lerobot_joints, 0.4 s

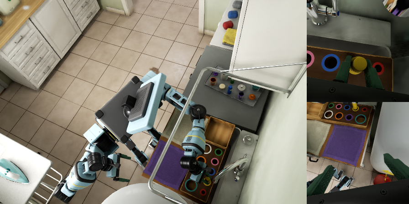R joints 146 75 -60 132 -59 91 -155, 340 -252 317, 42 40 -82, 69 -73 0, 110. L joints 121 7 -85 74 56 -88 79, 671 23 109, 56 13 -82, 23 -97 0, 29. Torso joints 363. Base. Camera 800 -235 1596, -43 25 -87, 71 68 -16
{"right_j1.pos": 146.2, "right_j2.pos": 75.3, "right_j3.pos": -59.8, "right_j4.pos": 132.4, "right_j5.pos": -58.5, "right_j6.pos": 90.6, "right_j7.pos": -154.8, "right_grip.pos": 100, "left_j1.pos": 121.4, "left_j2.pos": 7.5, "left_j3.pos": -85.3, "left_j4.pos": 74.0, "left_j5.pos": 55.6, "left_j6.pos": -88.0, "left_j7.pos": 78.8, "left_grip.pos": 26, "t1.pos": 362.8, "forward.pos": 0.0, "left.pos": 0.0, "turn_left.pos": 0.0}

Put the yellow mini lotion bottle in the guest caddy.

{"right_j1.pos": 146.2, "right_j2.pos": 75.3, "right_j3.pos": -59.8, "right_j4.pos": 132.4, "right_j5.pos": -58.5, "right_j6.pos": 90.6, "right_j7.pos": -154.8, "right_grip.pos": 100, "left_j1.pos": 121.1, "left_j2.pos": 7.4, "left_j3.pos": -85.3, "left_j4.pos": 73.9, "left_j5.pos": 55.5, "left_j6.pos": -87.8, "left_j7.pos": 78.9, "left_grip.pos": 23, "t1.pos": 362.8, "forward.pos": 0.0, "left.pos": 0.0, "turn_left.pos": 0.0}
